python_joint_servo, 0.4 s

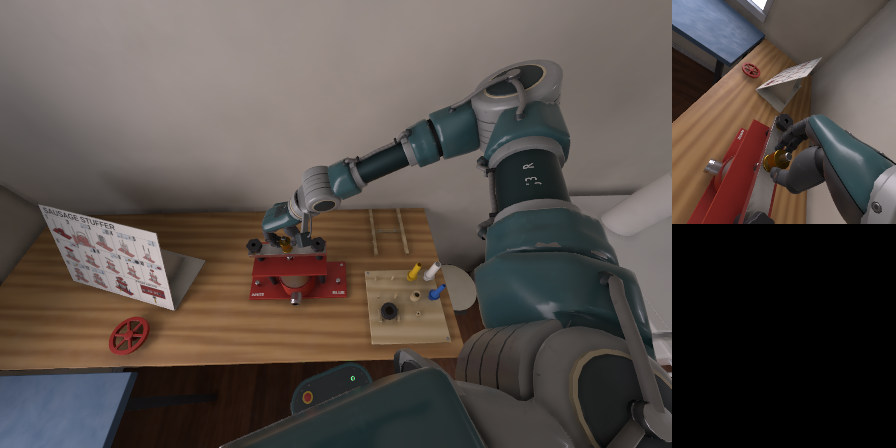R joints 96 38 -124 113 68 -24 22, 461 -3 286, 0 1 -100, 43 90 0, 22, tips 15 25 125, 24 62 126, 6 62 125, -10 43 56, -22 42 51. Torso joints 893. Base. Camera 119 -27 833, 53 -18 -83, -33 -94 0
arm.servo_j([1.679, 0.672, -2.166, 1.965, 1.179, -0.422, 0.376])
arm.gripper.move(0.022)
arm.move_thumb(0.015, 0.025, 0.125)
arm.move_index(0.024, 0.062, 0.126)
arm.move_middle(0.006, 0.062, 0.125)
arm.move_ring(-0.010, 0.043, 0.056)
arm.move_little(-0.022, 0.042, 0.051)
torso.move(0.893)
base.move(0.000, 0.000, 0.000)

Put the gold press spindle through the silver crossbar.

arm.servo_j([1.445, 0.714, -1.924, 2.070, 0.678, -0.825, 1.042])
arm.gripper.move(0.007)
arm.move_thumb(0.016, 0.045, 0.119)
arm.move_index(0.022, 0.052, 0.122)
arm.move_middle(0.006, 0.055, 0.122)
arm.move_little(-0.021, 0.041, 0.051)
torso.move(0.898)
